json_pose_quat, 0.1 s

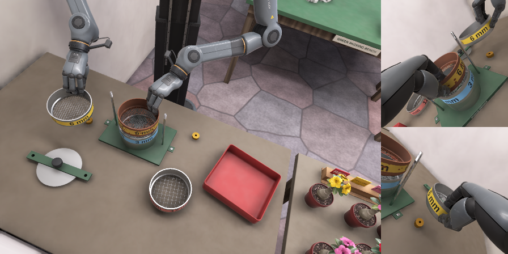R 396 -341 934, 30 -5 -95, 95 -9 30, 0, tips 17 37 122, 24 51 124, 6 50 122, -13 53 121. L 428 -85 926, 26 -23 -94, -72 60 -34, 0, tips 15 -41 124, 24 -54 126, 6 -55 124, -14 -65 120. Base. Camera 1005 -62 1639, -56 13 -82, 2 99 14
{"right": {"position": [0.396, -0.341, 0.934], "rotation": [0.122, 0.731, 0.664, 0.094], "gripper": 0.000, "thumb": [0.017, 0.037, 0.122], "index": [0.024, 0.051, 0.124], "middle": [0.006, 0.050, 0.122], "ring": [-0.013, 0.053, 0.121]}, "left": {"position": [0.428, -0.085, 0.926], "rotation": [0.069, -0.418, 0.892, -0.161], "gripper": 0.000, "thumb": [0.015, -0.041, 0.124], "index": [0.024, -0.054, 0.126], "middle": [0.006, -0.055, 0.124], "ring": [-0.014, -0.065, 0.120]}, "base": [0.000, 0.000, 0.000]}

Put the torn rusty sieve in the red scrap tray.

{"right": {"position": [0.396, -0.340, 0.936], "rotation": [0.125, 0.731, 0.664, 0.096], "thumb": [0.020, 0.070, 0.105], "index": [0.022, 0.026, 0.110], "middle": [0.006, 0.044, 0.118], "ring": [-0.012, 0.046, 0.117]}, "left": {"position": [0.427, -0.085, 0.939], "rotation": [0.070, -0.417, 0.891, -0.165], "thumb": [0.024, -0.082, 0.099], "index": [0.022, -0.027, 0.112], "middle": [0.006, -0.044, 0.119], "ring": [-0.014, -0.060, 0.119]}}
